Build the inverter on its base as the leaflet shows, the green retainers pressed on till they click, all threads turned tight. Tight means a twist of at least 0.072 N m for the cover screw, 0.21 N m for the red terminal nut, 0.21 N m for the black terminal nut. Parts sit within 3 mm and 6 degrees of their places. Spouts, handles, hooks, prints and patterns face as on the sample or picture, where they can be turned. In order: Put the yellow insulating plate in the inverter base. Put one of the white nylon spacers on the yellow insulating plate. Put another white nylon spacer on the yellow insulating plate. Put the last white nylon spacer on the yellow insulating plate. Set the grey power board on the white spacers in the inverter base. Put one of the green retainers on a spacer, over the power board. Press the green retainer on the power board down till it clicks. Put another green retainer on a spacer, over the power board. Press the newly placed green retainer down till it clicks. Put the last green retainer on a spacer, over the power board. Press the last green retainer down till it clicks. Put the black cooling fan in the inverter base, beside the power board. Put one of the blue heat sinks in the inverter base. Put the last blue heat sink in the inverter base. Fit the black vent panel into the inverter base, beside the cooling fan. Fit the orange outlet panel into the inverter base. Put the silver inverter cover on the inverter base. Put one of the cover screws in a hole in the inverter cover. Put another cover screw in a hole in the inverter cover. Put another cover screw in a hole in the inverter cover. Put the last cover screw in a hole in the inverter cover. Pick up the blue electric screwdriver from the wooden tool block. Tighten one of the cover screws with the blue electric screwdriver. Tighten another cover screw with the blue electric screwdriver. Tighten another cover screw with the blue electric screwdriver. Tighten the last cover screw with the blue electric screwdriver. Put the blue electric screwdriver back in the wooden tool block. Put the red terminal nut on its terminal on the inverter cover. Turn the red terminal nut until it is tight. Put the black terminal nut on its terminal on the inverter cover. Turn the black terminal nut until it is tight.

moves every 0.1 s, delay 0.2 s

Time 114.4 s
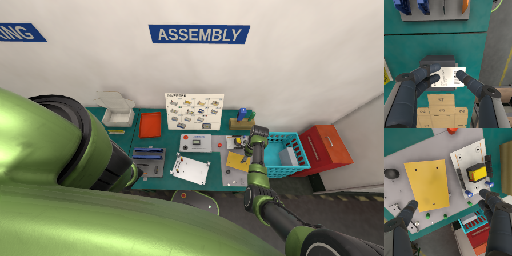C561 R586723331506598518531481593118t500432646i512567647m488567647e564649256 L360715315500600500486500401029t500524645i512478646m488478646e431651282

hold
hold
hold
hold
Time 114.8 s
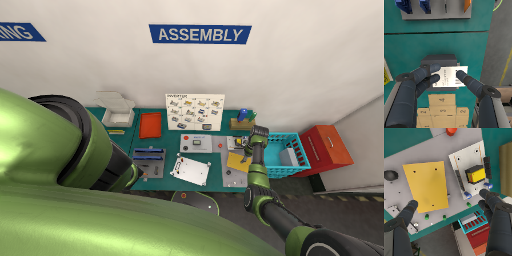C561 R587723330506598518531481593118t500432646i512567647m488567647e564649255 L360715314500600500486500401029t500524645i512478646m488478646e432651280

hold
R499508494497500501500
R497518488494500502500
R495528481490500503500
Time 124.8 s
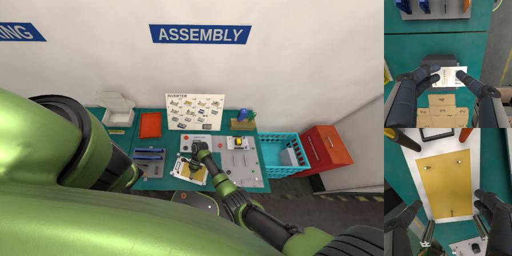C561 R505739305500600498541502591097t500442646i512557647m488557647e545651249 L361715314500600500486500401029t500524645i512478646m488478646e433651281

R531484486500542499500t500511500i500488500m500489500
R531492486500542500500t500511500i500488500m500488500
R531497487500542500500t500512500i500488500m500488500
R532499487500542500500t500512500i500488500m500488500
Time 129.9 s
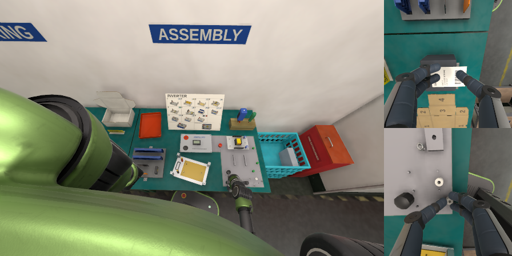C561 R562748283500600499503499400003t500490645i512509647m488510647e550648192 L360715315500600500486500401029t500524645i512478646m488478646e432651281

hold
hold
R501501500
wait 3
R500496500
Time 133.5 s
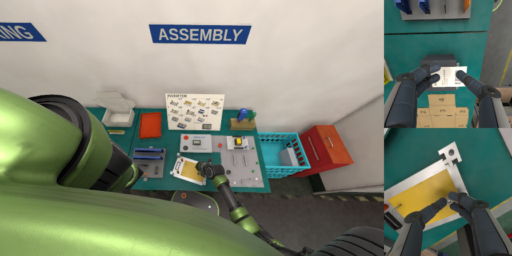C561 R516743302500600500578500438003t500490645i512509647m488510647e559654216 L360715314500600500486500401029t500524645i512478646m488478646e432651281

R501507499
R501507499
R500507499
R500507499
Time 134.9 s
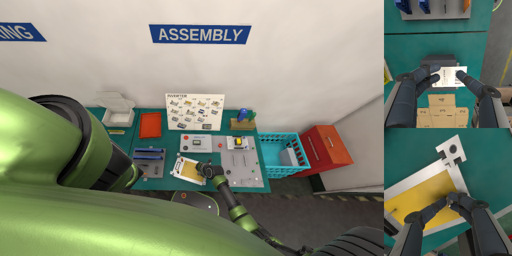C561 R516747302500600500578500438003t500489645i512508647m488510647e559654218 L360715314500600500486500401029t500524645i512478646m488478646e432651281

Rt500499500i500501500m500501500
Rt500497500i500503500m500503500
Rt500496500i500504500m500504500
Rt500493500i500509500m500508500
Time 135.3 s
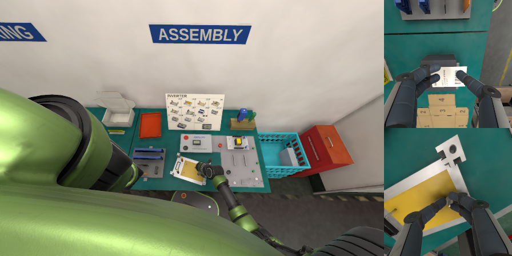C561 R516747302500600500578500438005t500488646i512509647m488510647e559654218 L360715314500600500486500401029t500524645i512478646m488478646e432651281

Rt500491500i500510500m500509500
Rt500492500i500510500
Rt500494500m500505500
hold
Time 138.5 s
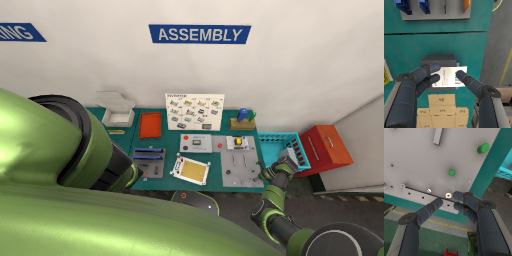C561 R609741292500600500592501539019t500481645i512518647m488518646e570652241 L360715314500600500486500401029t500524645i512478646m488478646e432651281

R500512499
R500516499t500503499i500497499m500498499
R500516499t500502500i500498500m500498500
R500514499i500498500
R500511498t500502500i500498500m500498500
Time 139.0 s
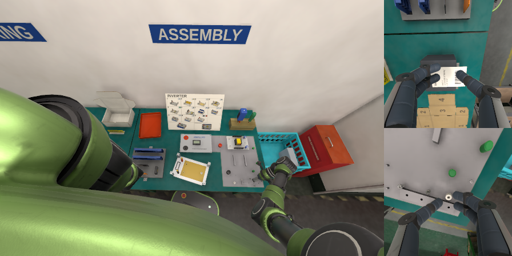C561 R609744292500600500592501539019t500482645i512517646m488517646e571651243 L360715314500600500486500401029t500524645i512478646m488478646e432651281

R500507499501500499500t500501500i500499500m500499500
Rt500499500i500501500m500500501
hold
Rm500501500
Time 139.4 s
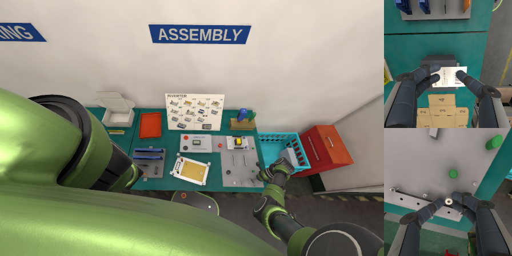C561 R609748292500600500592500539014t500484645i512515646m488515646e573651244 L360715314500600500486500401029t500524645i512478646m488478646e432651281

Rm500501500
Rt500504500i500495500m500495500
Rm500495500
hold
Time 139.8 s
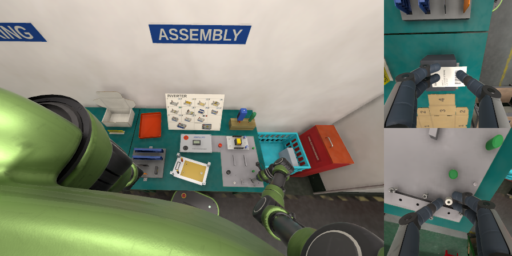C561 R609748292501600500592499539016t500483645i512516646m488516646e573651244 L360715314500600500486500401029t500524645i512478646m488478646e432651281

Rt500504500i500495500m500495500
Ri500495500m500495500
Rt500504500i500495500m500495500
Rt500499500i500495500m500501500
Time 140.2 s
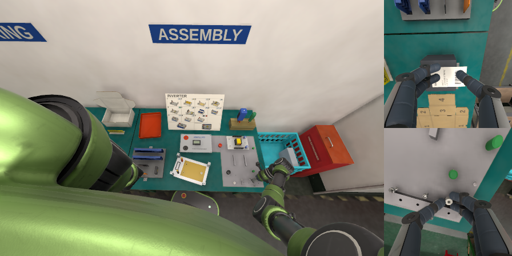C561 R609748292501600500592499539006t500487645i512510647m488510647e573651244 L360715314500600500486500401029t500524645i512478646m488478646e432651281

Rt500502499i500499499m500497499
Rt500504498i500499498m500496498
Ri500499499
hold
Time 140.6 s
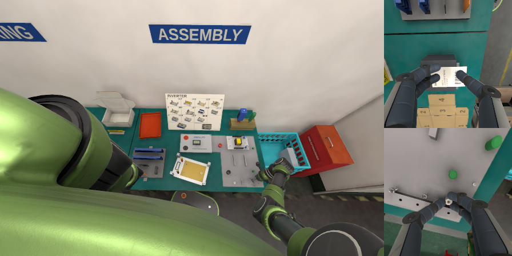C561 R609748292501600500592499539004t500487645i512508647m488510647e573651244 L360715314500600500486500401029t500524645i512478646m488478646e432651281

hold
R500496499
R498492499
R492488501
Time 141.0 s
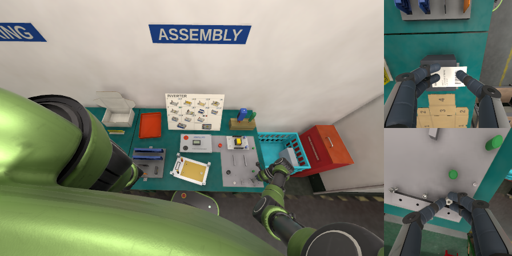C561 R609748292501600500592499539003t500488645i512508647m488509647e573651244 L360715314500600500486500401029t500524645i512478646m488478646e432651281

R484485502
R473482504
R463478507
R452474509
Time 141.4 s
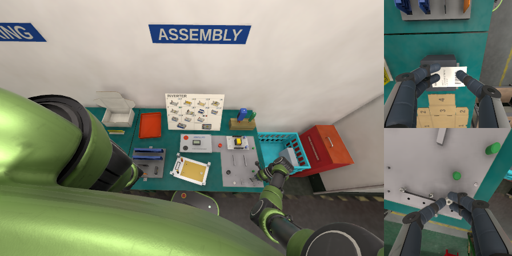C561 R606745292501600500592499539003t500488645i512508647m488509647e570652242 L360715314500600500486500401029t500524645i512478646m488478646e432651281

R445470510500501501500
R442468511
R440468511
R439470511
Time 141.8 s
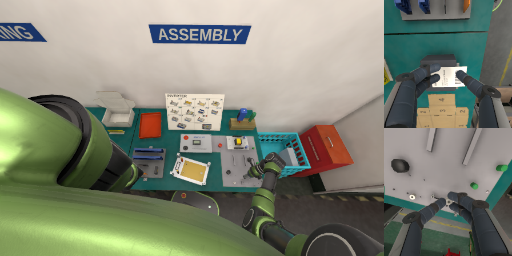C561 R590736296501600500592499538003t500488645i512508647m488509647e562654235 L360715314500600500486500401029t500524645i512478646m488478646e432651281

R438473511
R436479512
R435486512
R433493513
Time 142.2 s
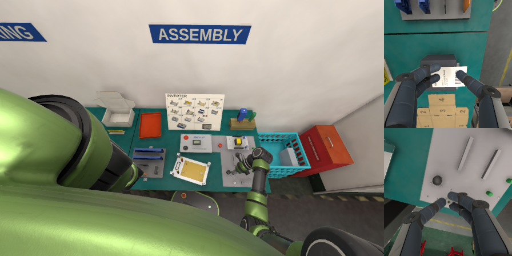C561 R570726300501600500592499538003t500488645i512508647m488509647e556654228 L360715314500600500486500401029t500524645i512478646m488478646e432651281

R433498513500501501500
R432501513
R432503513
R433508513
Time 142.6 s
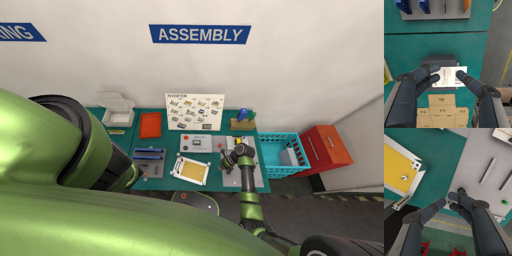C561 R548723305501600500593499538003t500488645i512508647m488509647e556654226 L360715314500600500486500401029t500524645i512478646m488478646e432651281

R434512513
R435518513
R435520513
R436522513
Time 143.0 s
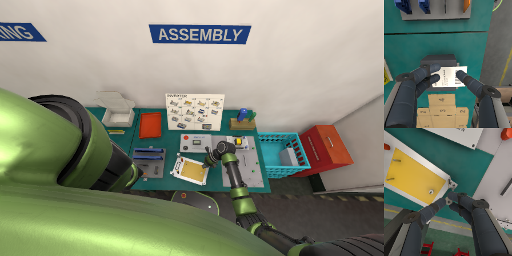C561 R525726309501600499593499538003t500488645i512508647m488509647e555654232 L360715314500600500486500401029t500524645i512478646m488478646e432651281

R438522512501501501500
R443521512
R450518510i500497499m500497499
R461514508
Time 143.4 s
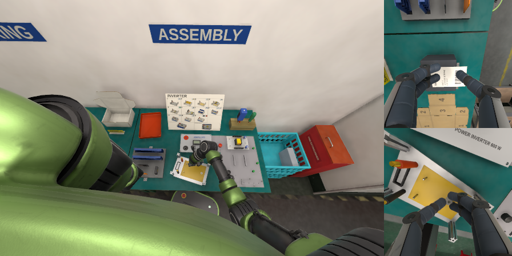C561 R504733314501600499593499537003t500488645i512508647m488509647e550653242 L360715314500600500486500401029t500524645i512478646m488478646e432651281

R472510505
R484506503
hold
hold
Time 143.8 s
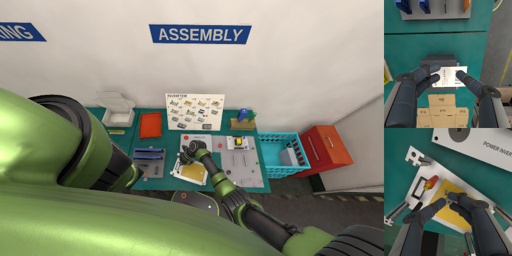C561 R491738316501600500593499537003t500488645i512507646m488509647e544650251 L361715314500600500486500401029t500524645i512478646m488478646e433651281

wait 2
R501500499
R501503499
R501505500
R501506500
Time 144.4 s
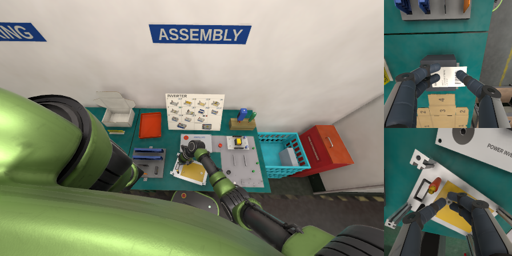C561 R490739317500600500593500537003t500488645i512507646m488509647e542650252 L361715314500600500486500401029t500524645i512478646m488478646e432651281

R501506500
R501506499
R501507499
R501507499
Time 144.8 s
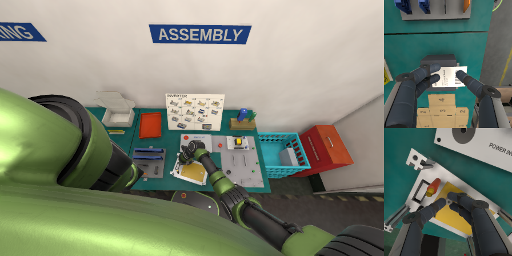C561 R490741317500600500593500537003t500488645i512507646m488509647e542649253 L361715314500600500486500401029t500524645i512478646m488478646e432651281

R500507499
R501507499
R501507498
R501507499
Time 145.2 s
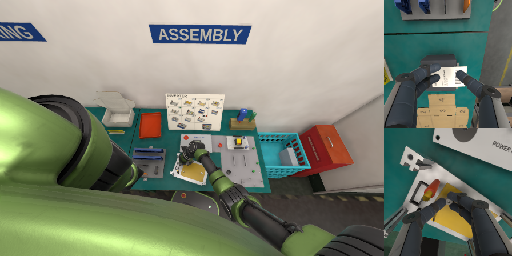C561 R490743317500600500593500537003t500488645i512507646m488509647e541649254 L361715314500600500486500401029t500524645i512478646m488478646e433651281

R501507499t500503499i500499499
R501507499
R501505499
hold
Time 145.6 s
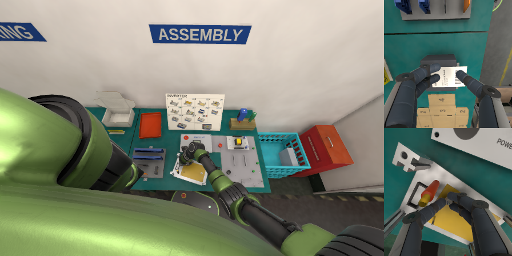C561 R490746317500600500593500537003t500488645i512507646m488509647e541648256 L361715314500600500486500401029t500524645i512478646m488478646e433651281

R501499499
hold
hold
hold
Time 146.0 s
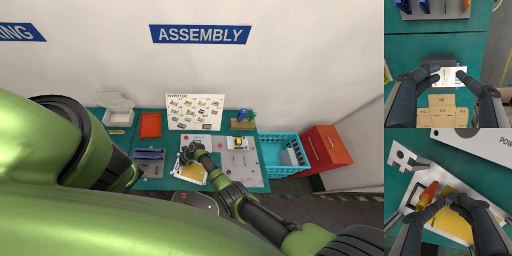C561 R490747318500600500593500537003t500488645i512507646m488509646e540648257 L361715314500600500486500401029t500524645i512478646m488478646e433651281

hold
hold
Rt500502500i500499500m500498500
Rt500501500m500499500
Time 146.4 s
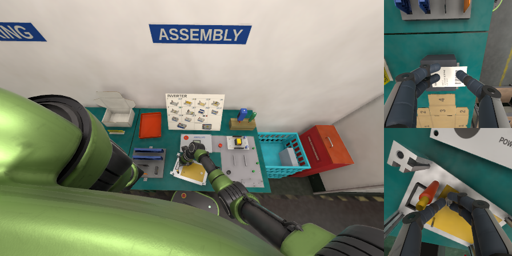C561 R490747317500600500593500537003t500488645i512507646m488509647e540648256 L361715314500600500486500401029t500524645i512478646m488478646e433651281

Rt500499500i500501500m500501500
R500500498t500498500i500502500m500502500
Rt500497500i500504500m500504500
Rt500496500i500505500m500505500
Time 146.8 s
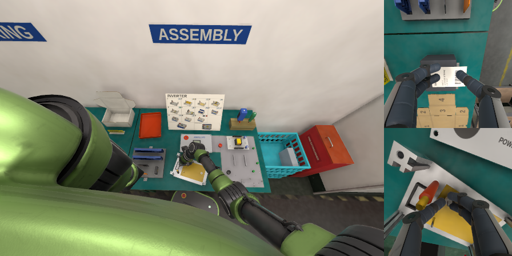C561 R490747317500600500593500537004t500487646i512508646m488509647e540648257 L361715314500600500486500401029t500524645i512478646m488478646e433651281

Rt500493500i500508500m500509500
Rt500492500m500509500
Rt500493500m500508499
Rt500495500
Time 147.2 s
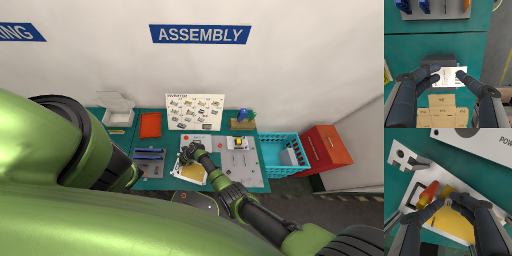C561 R490747317500600500593500537013t500483645i512513646m488514647e540648256 L361715314500600500486500401029t500524645i512478646m488478646e433651281

R501498499t500500501i500502500m500501500
R501492499t500502500i500499500m500498500
R502485498t500501500i500504500m500500501
R507482492500498500500
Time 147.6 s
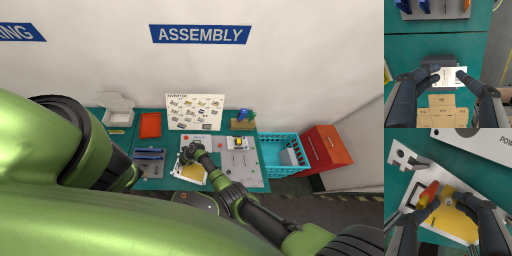C561 R490747317500600500593500537025t500477645i512517646m488521646e540648256 L361715314500600500486500401029t500524645i512478646m488478646e432651281

R514482484500495500500
R525482474500492500500
R533482466500489500500
R539480459500487500500
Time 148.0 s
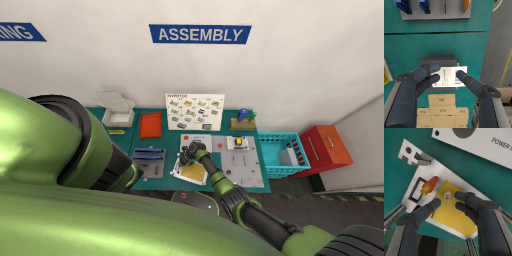C561 R492742315500600500592500539026t500478645i512521646m488521647e543650251 L361715314500600500486500401029t500524645i512478646m488478646e433651281

R543480455500485500500
R545480453500484500500
R546482452499484500500
R546484451499484500500
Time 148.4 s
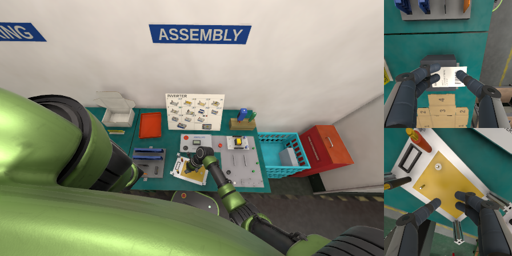C561 R504735303500600500586500551026t500478645i512521646m488521647e551654236 L360715314500600500486500401029t500524645i512478646m488478646e432651281

R547486451499484499500
R547486451500484499500
R547487451500484499500
R546487451500484499500
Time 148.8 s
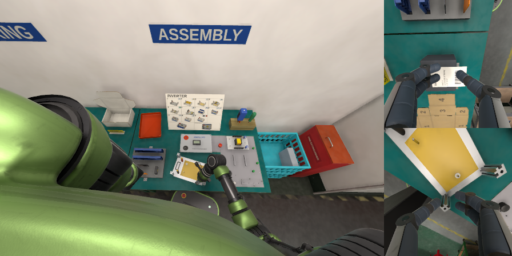C561 R519730288499600500575501566026t500478645i512521646m488521647e558654219 L360715314500600500486500401029t500524645i512478646m488478646e432651281

R546488452500484499500
R544490459503485499500
R542492468506487499500
R534494477507490499500
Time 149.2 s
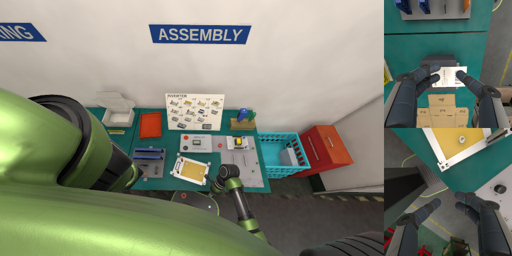C561 R534725272500600501562500579026t500478645i512521646m488521647e560651202 L360715314500600500486500401029t500524645i512478646m488478646e432651281

R526496484505493498500
R516498491503496498500
hold
hold
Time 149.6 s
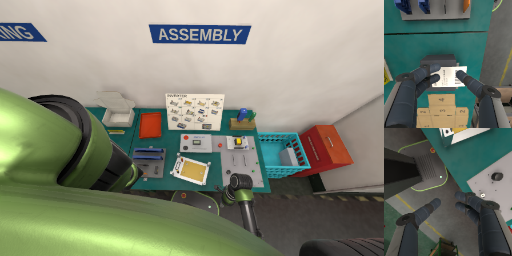C561 R546723263500600507551494586026t500478645i512521646m488521647e556647190 L360715315500600500486500401029t500524645i512478646m488478646e432651282

hold
hold
B501498503
B502492514
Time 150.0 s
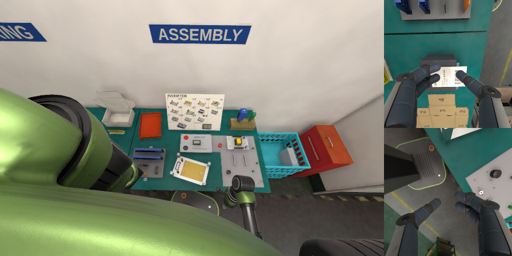C561 R548723262501600508550493586026t500478645i512521646m488521647e555647189 L360715314500600500486500401029t500524645i512478646m488478646e432651281

B504483528
B507475543
B510468554
B512462564
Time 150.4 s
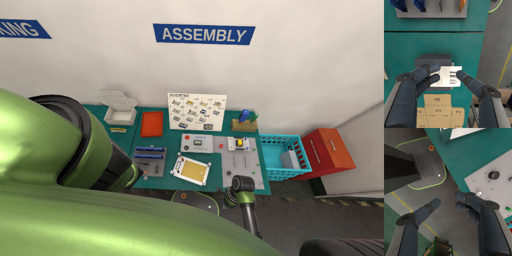C561 R549723262501600508550492586026t500478645i512521646m488521647e557647188 L361716314501600500486500401029t500524645i512478646m488478646e434651281

B513458570
R501500501 B514457574
B514458574
B514460570
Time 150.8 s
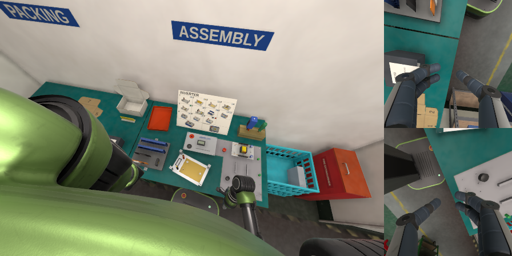C561 R548723262501600508550492586026t500478645i512521646m488521647e555647189 L361715315500600500486500401029t500524645i512478646m488478646e433651282

B512464563
B510470553
B507477541
B504484527
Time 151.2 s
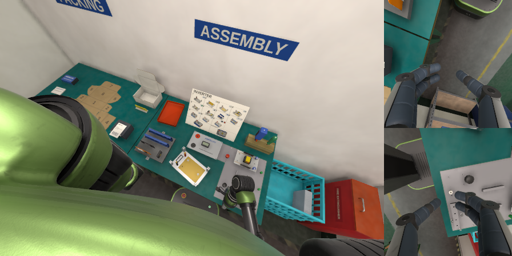C561 R548723262501600508550493586026t500478645i512521646m488521647e554647189 L360715315500600500486500401029t500524645i512478646m488478646e431651282

B501493512
hold
hold
hold
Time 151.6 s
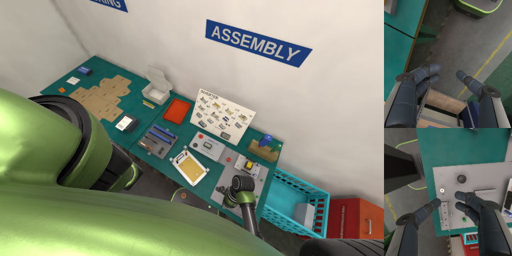C561 R547723262501600508550493586026t500478645i512521646m488521647e553647189 L360715315500600500486500401029t500524645i512478646m488478646e431651281

hold
hold
hold
hold
